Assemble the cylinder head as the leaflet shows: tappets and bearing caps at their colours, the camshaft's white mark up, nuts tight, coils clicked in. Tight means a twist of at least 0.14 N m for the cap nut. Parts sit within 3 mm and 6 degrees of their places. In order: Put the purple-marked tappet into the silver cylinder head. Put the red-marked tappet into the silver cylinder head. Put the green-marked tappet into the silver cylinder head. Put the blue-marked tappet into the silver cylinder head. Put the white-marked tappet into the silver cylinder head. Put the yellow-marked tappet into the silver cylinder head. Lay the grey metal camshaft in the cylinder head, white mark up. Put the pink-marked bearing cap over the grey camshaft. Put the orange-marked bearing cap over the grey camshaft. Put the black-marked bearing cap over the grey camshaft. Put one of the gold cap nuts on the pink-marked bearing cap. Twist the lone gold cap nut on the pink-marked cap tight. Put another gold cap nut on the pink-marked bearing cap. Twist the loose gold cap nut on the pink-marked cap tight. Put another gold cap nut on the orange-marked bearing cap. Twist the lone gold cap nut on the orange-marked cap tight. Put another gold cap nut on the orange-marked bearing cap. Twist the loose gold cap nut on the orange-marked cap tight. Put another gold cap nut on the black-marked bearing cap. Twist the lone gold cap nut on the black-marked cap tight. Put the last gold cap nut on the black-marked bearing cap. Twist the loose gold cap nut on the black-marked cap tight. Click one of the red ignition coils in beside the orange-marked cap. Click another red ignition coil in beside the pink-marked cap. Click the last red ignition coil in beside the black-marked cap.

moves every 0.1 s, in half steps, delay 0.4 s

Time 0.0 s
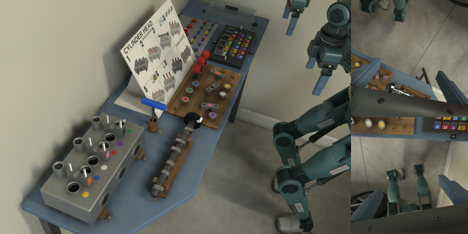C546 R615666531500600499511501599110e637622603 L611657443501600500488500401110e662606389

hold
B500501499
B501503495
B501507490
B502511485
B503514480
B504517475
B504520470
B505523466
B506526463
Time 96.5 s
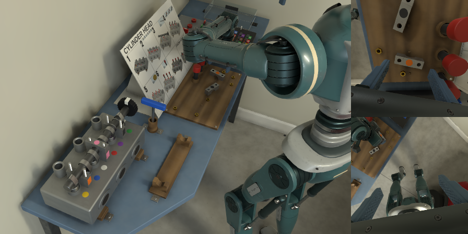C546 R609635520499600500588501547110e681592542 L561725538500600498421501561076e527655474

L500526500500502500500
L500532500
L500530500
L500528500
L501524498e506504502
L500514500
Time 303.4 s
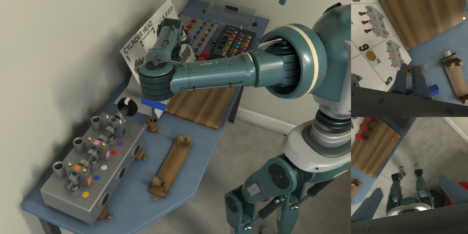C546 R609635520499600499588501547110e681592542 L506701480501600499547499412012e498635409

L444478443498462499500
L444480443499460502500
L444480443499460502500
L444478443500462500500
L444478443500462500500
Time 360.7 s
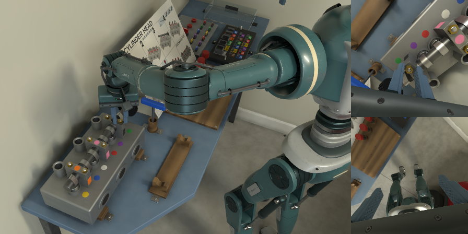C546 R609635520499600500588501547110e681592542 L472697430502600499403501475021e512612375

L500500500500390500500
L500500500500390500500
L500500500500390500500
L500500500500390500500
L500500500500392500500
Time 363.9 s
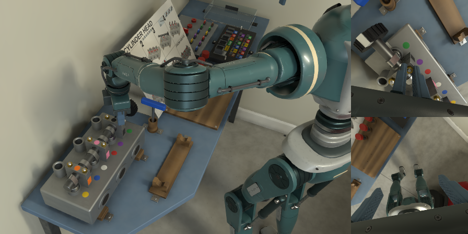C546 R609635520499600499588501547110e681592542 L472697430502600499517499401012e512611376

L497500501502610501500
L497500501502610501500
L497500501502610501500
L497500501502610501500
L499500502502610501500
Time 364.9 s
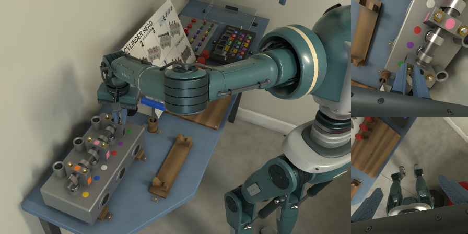C546 R609635520499600500588501547110e681592542 L472697430502600499404502527012e512612375

L500498500500610500500
L500498500502610501500
L500498500502608501500
L500498500500584500500
L500498500500542500500
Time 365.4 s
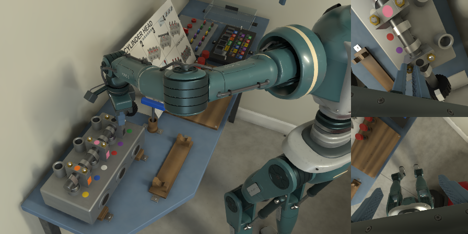C546 R609635520499600500588501547110e681592542 L472698430502600499471502596012e512613375

L500498500500512500500
hold
hold
L500498500500500500510
L500498500500500500509
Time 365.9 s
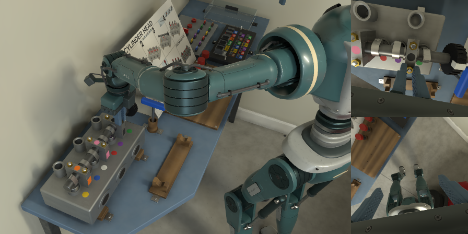C546 R609635520499600500588501547110e681592542 L472698430501600499547500588012e512613375

hold
hold
L500502500500476500500
L500502500500432500500e501506496
L500500500500402500500
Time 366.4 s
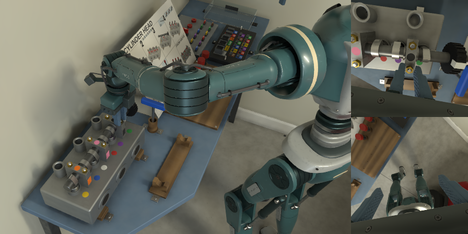C546 R609635520499600500588501547110e681592542 L472697430501600499548500587022e512613375

L500500500500392500500
L501500498500390500500
L500500500500390500500
L500500500500390500500
L499500502500392500500
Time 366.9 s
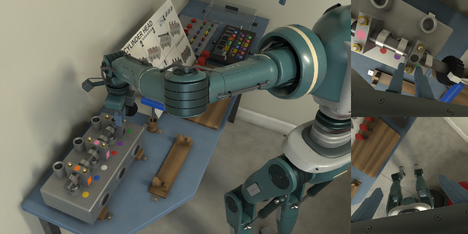C546 R609635520499600500588501547110e681592542 L472697430501600499509501600021e512613375

L500500500500390500500
L500500500500390500500
L500500500500390500500
L500500500500390500500
L500500500500392500500
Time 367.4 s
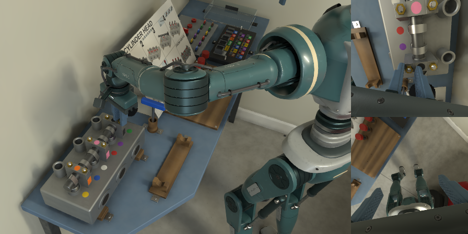C546 R609635520499600500588501547110e681592542 L472697430501600499420502560021e512612375

L500500500500392500500e501504498
L500500500501390498500
L500500500501388498500
L500500500500390500500
L500500500500390500500
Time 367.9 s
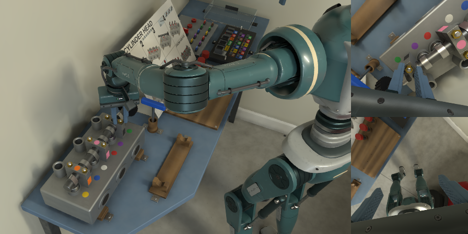C546 R609635520499600500588501547110e681592542 L472697430501600499406500465021e512612376

L500500500500390500500
L500500500500390500500
L500500500500390500500
L500500500500390500500
L500500500500390500500
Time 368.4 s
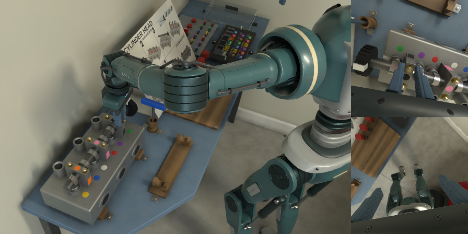C546 R609635520499600500588501547110e681592542 L472697430502600499479499402021e512612376

L500498500500390500500
L500498500500392500500e501502498
L500500500500392500500
L500502500500414500500
L500500500500456500500
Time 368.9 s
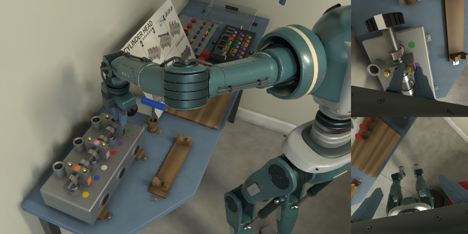C546 R609635520499600500588501547110e681592542 L472698430502600499572498431021e512610376

hold
hold
L500500500500500500479
hold
hold
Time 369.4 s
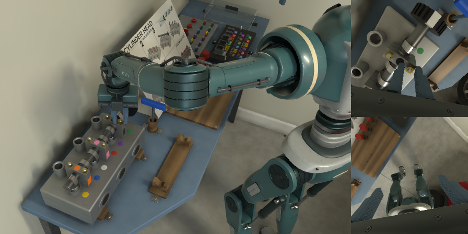C546 R609635520499600500588501547110e681592542 L472697430502600499600499502021e512610376

hold
L498500499500524500500
L498500499500568500500
L498500499499598502500
L498500499499608502500
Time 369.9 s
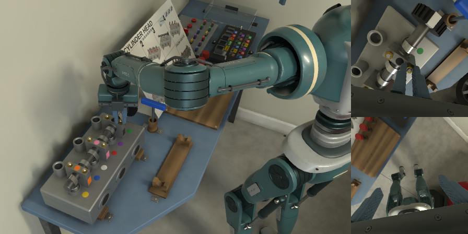C546 R609635520499600499588501547110e681592542 L472697430502600499600498502012e512610376

L498500499500610500500
L498500499500610500500
L498500499500610500500
L498500499500610500500
L498500499500610500500
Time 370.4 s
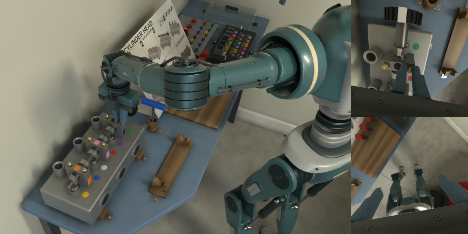C546 R609635520499600499588501547110e681592542 L472697430501600499583498444012e512610376

L498500499500610500500
L498500499500610500500
L498500499500610500500
L498500499502610501500
L498500499502610501500e502508494
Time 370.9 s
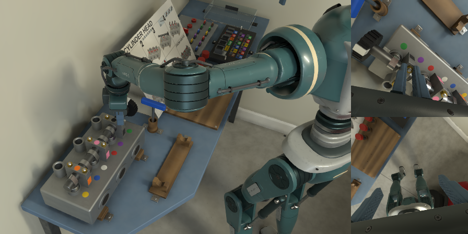C546 R609635520499600500588501547110e681592542 L472697430502600499497499400012e512611376

L497500501500608500500
L497500501499608502500
L498500499499610502500
L498500499500610500500
L498500499500610500500
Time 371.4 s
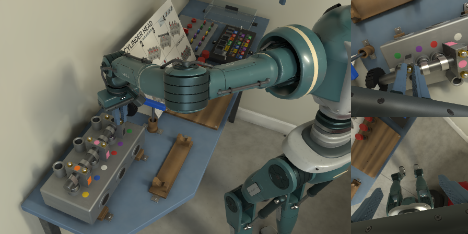C546 R609635520499600499588501547110e681592542 L472697430502600499414501450012e512612375

L500500500502610501500
L500500500502610501500
L500500500500610500500
L500500500500610500500
L500500500500610500500
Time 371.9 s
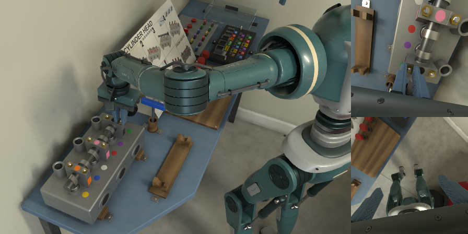C546 R609635520499600499588501547110e681592542 L472697430502600499411502545012e512613375

L500500500500610500500
L500498500500610500500
L500498500502588501500
L500498500502544501500
hold
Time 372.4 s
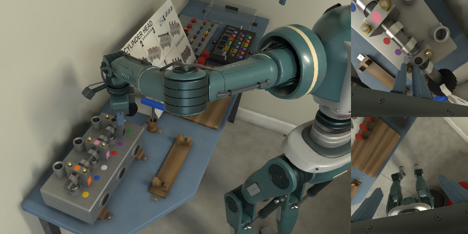C546 R609635520499600499588501547110e681592542 L472698430502600499491501600012e512613375

hold
L500498500500500500510
L500498500500500500509
L500500500
hold
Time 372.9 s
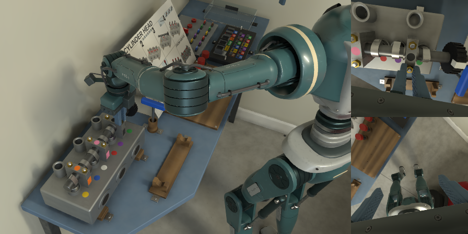C546 R609635520499600499588501547110e681592542 L472698430502600499549500587012e512613375

L500500500500492500500
L500500500500454500500
L500500500500414500500e501506496
L500500500500394500500
L500500500500392500500
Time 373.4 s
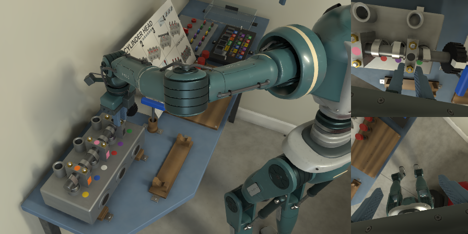C546 R609635520499600500588501547110e681592542 L472697430502600499549500587021e512613375

L500500500498390499500
L500500500500390500500
L500502500500390500500
L500500500500392500500
L499500502500390500500
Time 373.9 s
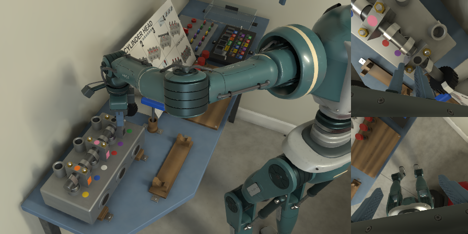C546 R609635520499600500588501547110e681592542 L472697430501600499479501598021e512613375

L500500500500390500500
L500500500500390500500
L500500500500390500500
L500500500500390500500
L500500500501390498500
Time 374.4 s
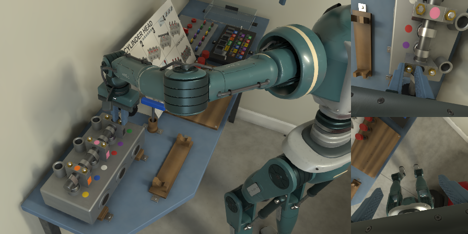C546 R609635520499600500588501547110e681592542 L472697430501600499406501534021e512612375

L500500500501390498500
L500500500500390500500e501504498
L500500500500390500500
L502500501500390500500
L501500498500390500500
